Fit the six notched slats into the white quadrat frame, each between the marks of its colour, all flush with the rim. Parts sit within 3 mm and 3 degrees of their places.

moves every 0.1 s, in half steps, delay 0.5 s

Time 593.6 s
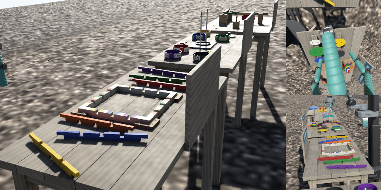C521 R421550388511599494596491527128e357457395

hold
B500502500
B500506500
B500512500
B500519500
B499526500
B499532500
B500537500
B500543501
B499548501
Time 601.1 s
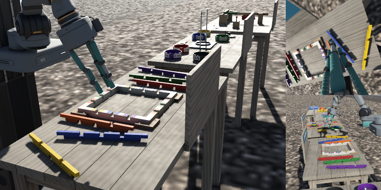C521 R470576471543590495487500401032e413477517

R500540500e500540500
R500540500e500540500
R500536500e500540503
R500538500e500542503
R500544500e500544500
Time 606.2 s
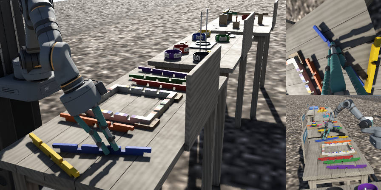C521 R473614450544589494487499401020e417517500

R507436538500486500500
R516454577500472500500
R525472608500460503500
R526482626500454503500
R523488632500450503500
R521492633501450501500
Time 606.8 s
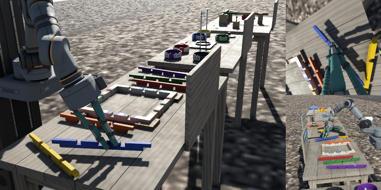C521 R473606452545589494489499401019e415514504

R523496635501450501500
R521498636501450501500
R520500635500448503500
R519502633501448501500
R519506630500450500500
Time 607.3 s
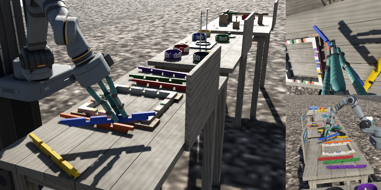C521 R479600482542590510528498404019e416506518

R517508629500452500500
R514510623499454501500
R512514612500458500500
R509518584500468500500
R505520554501478501500
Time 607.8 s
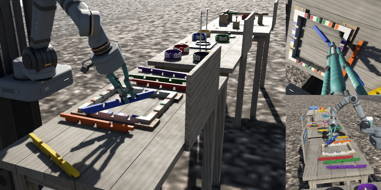C521 R484600518532591528568498427019e420504530

R503512525
hold
hold
R499500499
hold
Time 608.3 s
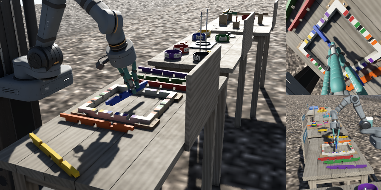C521 R487603546520591536590498456019e428504539

R500506500
R500510500
R499512499
R499510499
R500510500501500499500
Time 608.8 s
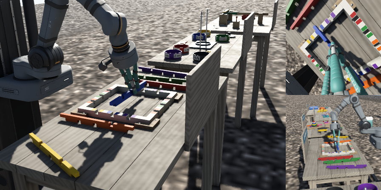C521 R488605548519591537591498458019e428504539

R500510500
R500510500
R500510500
R500512500
R500512500
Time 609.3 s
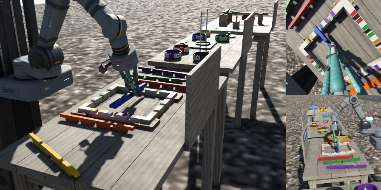C521 R487607548519591537591498458019e430505538

R501510501
R501508501
R500510500501500499500
R500510500504500499500
R499508499504500499500
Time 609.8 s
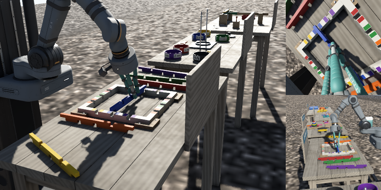C521 R487610548519591538591498459019e431506537

R499508499
R500508500501500499500
hold
hold
R500502500500500500510
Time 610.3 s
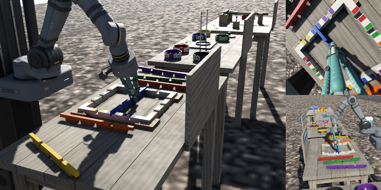C521 R488613548520590539591498458019e433507535

R500502500500500500505
R500500500
hold
hold
hold
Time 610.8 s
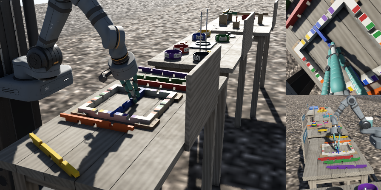C521 R488614548520589540591498459020e433507535

R500472500
R501446504497504500507
R507442527487520498500
R514454554477538497500
R519470568475548494500
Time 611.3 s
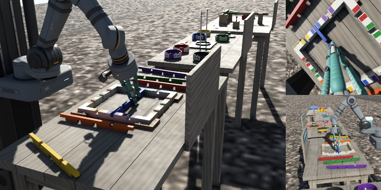C521 R488614548520589540591498459025e433507535

R519482568477550488500
R521488567482552487500
R525490582494556486500
R526492601509562486500
R523496609526564492500
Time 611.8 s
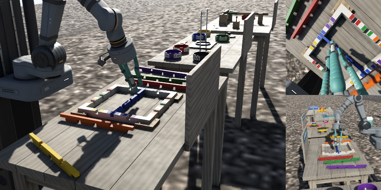C521 R490602557530593522578489439032e420500552

R523498612537562500500
R526502612535562507500
R526508612527564510500
R522514605513562507500
R518516589500558503500
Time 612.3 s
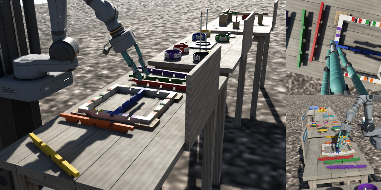C521 R496599581546589502535484408032e414499580

R514518571493550499500
R512522550492536494500
R508520528494522494500
R504512513
R501502504500502497500
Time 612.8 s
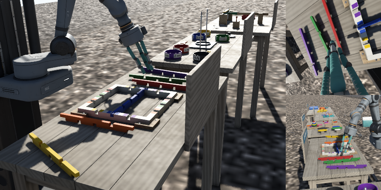C521 R502602609540592494479502402032e424502606

R500500500
hold
hold
R499512499
R497524500500498503497
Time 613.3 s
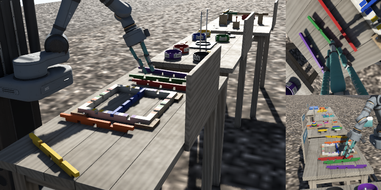C521 R504606616540590483462499408032e427505617

R499532501
R500534500501500501496
R499528501
R499518501
R500508500
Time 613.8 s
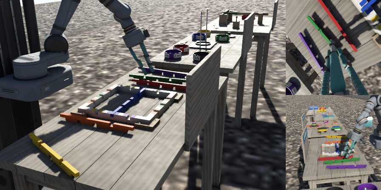C521 R504608616540590483462499407030e428506617

hold
hold
R500500500500500500474
hold
hold
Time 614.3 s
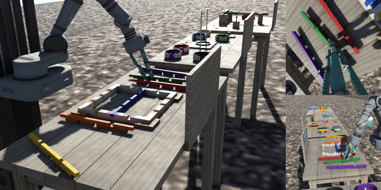C521 R504614616540590484462500407026e432508618

hold
hold
hold
hold
hold
R500470500
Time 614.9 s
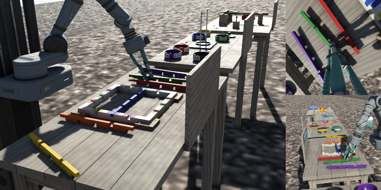C521 R504614616540590484462500407021e432508618

R499444496
R485442467
R472456435499500499500
R463470408499502499500
R457482394
R456492389500502500500
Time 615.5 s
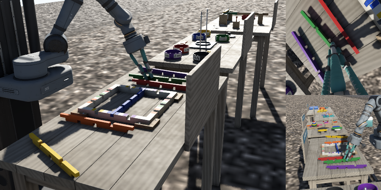C521 R504610616540590484462500407020e429506616

R454496388499502499500
R453498386e465494470
R451500388499502501500e473498479
R453502389499502501500e483500477
R454506388497502500500e493500473
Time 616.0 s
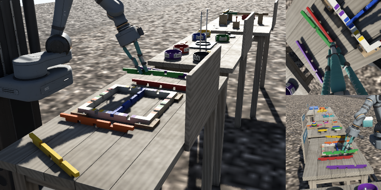C521 R495601595541590483462500408020e416500604

R458510398e506500475
R463514411497502500500e519500479
R469516429e526500480
R478520449e528500478
R488518470e521500482
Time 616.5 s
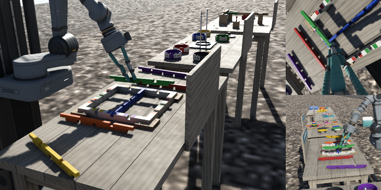C521 R482601565542589483460501408020e409499596

R494510489
hold
hold
hold
R500502500
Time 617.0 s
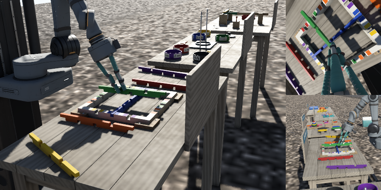C521 R474605545542589481459500409020e414499590

R500506500
R500510500
R500512500
R500512500
R500510500
